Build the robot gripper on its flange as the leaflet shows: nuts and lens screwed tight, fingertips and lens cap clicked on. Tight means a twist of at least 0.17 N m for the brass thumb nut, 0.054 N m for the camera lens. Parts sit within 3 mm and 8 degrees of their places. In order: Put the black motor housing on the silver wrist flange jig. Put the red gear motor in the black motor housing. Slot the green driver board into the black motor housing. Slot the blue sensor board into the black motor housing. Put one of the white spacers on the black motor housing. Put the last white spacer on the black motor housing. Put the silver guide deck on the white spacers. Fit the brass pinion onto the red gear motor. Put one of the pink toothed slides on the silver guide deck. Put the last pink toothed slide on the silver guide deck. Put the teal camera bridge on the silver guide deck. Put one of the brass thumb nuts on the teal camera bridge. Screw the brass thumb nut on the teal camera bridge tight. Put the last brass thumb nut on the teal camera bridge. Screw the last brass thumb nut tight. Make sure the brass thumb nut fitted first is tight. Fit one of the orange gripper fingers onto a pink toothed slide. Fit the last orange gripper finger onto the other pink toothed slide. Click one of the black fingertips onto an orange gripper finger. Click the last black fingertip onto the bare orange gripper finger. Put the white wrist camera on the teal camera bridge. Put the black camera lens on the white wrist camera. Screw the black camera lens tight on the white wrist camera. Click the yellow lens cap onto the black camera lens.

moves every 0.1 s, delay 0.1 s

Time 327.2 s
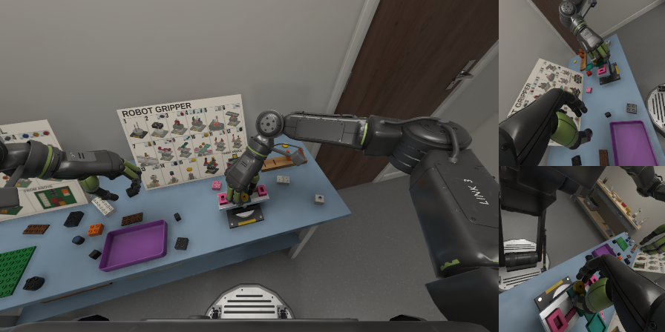C550 R496614314499600499440498420029t515525625i524569625m506569625r490540566l479540559e576557307 L424592308500600501422501437031t515476624i524430626m506430625r490460566l479461559e365554230 E500549

R501498499500446499500
R500499499500449499500e450492506
R500499499501455499500
R501498500502466499500
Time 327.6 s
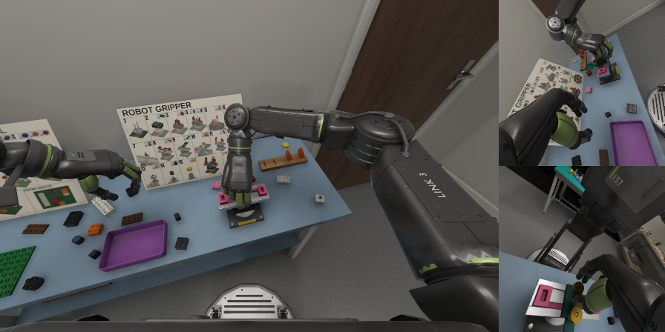C550 R496614314499600498511498401029t515525625i524569625m506569625r490540566l479540559e557556310 L425592308500600501422501437031t515476624i524430626m506430625r490460566l479461559e366554230 E500549

R502499499501483499500
hold
hold
hold
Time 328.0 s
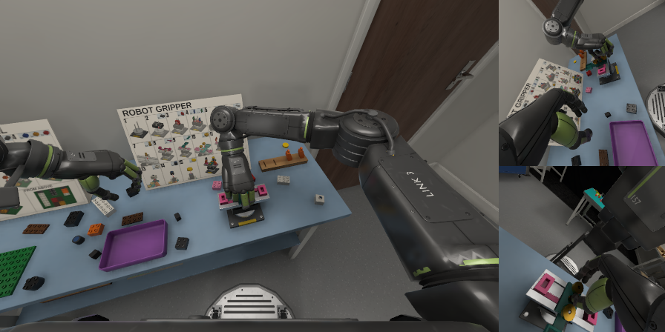C550 R496614314499600498525499403029t515525625i524569625m506569625r490540566l479540559e554555310 L425592308500600501422501437031t515476624i524430626m506430625r490460566l479461559e366554230 E500549

Rt500506500i500495500m500495500
R500499500
Rt500506500i500495500m500495500
Rt500502499i500499499m500499499
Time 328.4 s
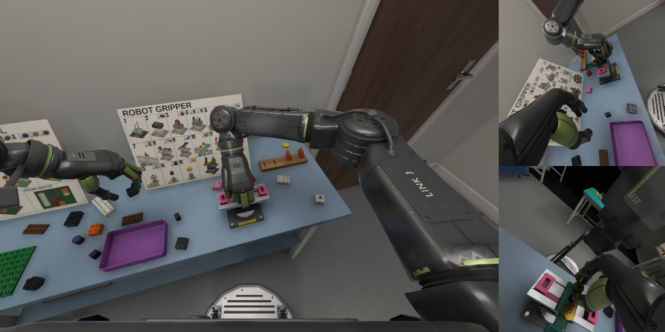C550 R496614315500600499525499403020t515530625i524565626m506564625r490540566l479540559e554555310 L425592308500600501422501437031t515476624i524430626m506430625r490460566l479461559e366554230 E500549

Rt501510496i499495498m500496498r500500498l500500499
Rt502520493i498491497m499492496r500500497l500500497
R502499499500508500500t503525490i498488496m499490495e505497500
R502499499501528500500m499491496r500500497
R502499499501545500500t503524491i499487496m500491496r500500497l501501498e538502498
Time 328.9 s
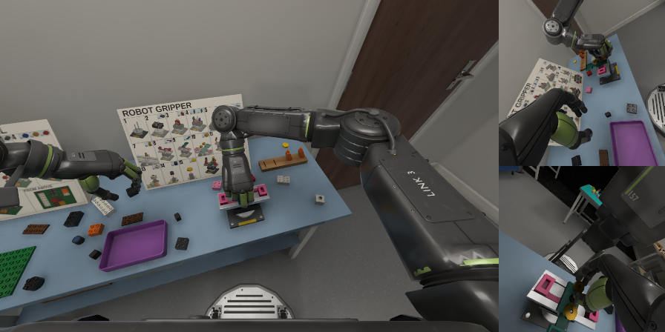C550 R496614315500600499507499400015t514532623i523564625m506562624r490540563l479540556e558555310 L425592308500600501422501437031t515476624i524430626m506430625r490460566l479461559e366554230 E500549

R502499498500552501500l501501498
R502499498500553501500r500500497l500501498e549498492
R502500499501554501500t505524491i498489496l500500498
R502500499501553501500t506524491m499490496r500501497l500500498e544490487
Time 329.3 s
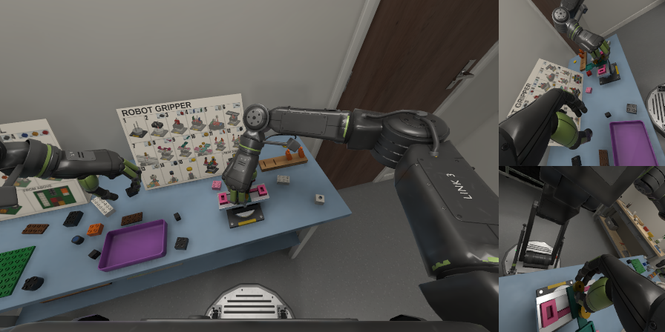C550 R496614314500600499442499418015t512532623i524562625m506562624r490540560l479541554e573555308 L425591308500600501422501437031t515476624i524430626m506430625r490460566l479461559e365554230 E500549

R501500499501552501500
R501500499501548501500t507524491l500501498e529475487
R501500499500539501500i497488496r499501498e514468491
R501499499500530501500
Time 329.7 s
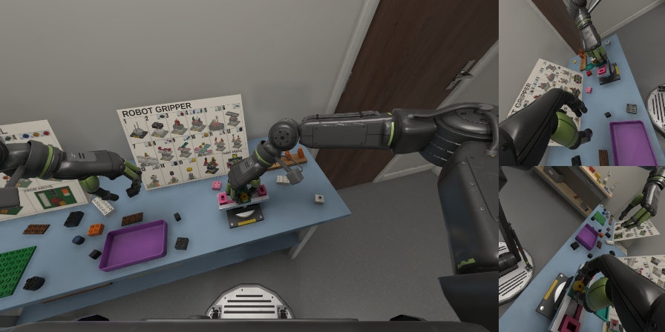C550 R496614315500600500401500484015t514532624i524563625m505562624r490541557l479541552e589544301 L424592308500600501422501437031t515476624i524430626m506430625r490460566l479461559e365554230 E500549

R500499500501526501500
R500499500501525501500t504524491m500492497r500502499
R501499499501525500500e495478497
R500500499500524500500e501501500
